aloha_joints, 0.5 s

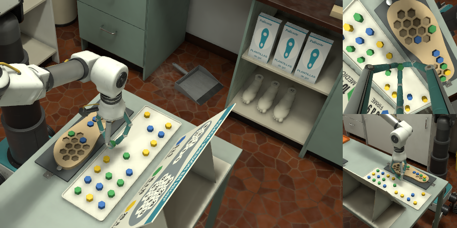R joints 80 30 -117 113 67 -65 -22, 458 -51 41, 0 0 -100, -39 92 0, 15, tips 0 -12 199, 13 8 199, -13 8 199. Torso joints 479. Camera 979 -755 1143, -29 61 -74, 86 51 9
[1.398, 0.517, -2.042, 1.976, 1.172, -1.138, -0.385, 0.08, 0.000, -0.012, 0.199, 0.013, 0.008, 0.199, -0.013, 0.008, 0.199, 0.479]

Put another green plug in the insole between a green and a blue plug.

[1.326, 0.627, -2.050, 2.244, 0.993, -1.243, 0.093, 0.00, 0.000, -0.005, 0.197, 0.004, 0.002, 0.195, -0.004, 0.002, 0.195, 0.479]
